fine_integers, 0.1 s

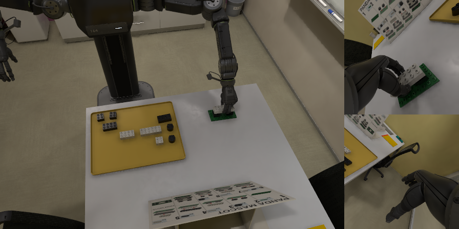R 409 -352 1058, 0 0 -100, 100 0 0, 81, tips 13 -10 103, 18 89 104, 3 90 105, -11 90 102, -24 88 86. L 563 484 803, 1 0 -100, -100 2 -1, 27, tips 13 -19 104, 20 -58 105, 6 -59 105, -9 -35 47, -18 -35 43. Base. Camera 1183 98 1709, -57 12 -81, 20 98 1
40853,-35166,105754,-22202,-22204,22,8060,1257,-1042,10327,1773,8904,10425,333,8965,10527,-1053,8994,10216,-2365,8786,8575,56254,48357,80348,-21963,22377,-23,2694,1306,-1905,10438,2013,-5845,10518,574,-5874,10481,-875,-3546,4684,-1831,-3511,4288,0,0,0

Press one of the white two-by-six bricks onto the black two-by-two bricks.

40850,-35170,105754,-22203,-22204,30,8060,1252,-1034,10330,1776,8898,10428,330,8961,10529,-1056,8989,10218,-2368,8783,8577,56250,48407,79965,-21964,22325,-45,1242,1373,-3391,10066,1913,-5102,10339,540,-5220,10284,-846,-3520,4699,-1793,-3513,4278,-11,9,-1
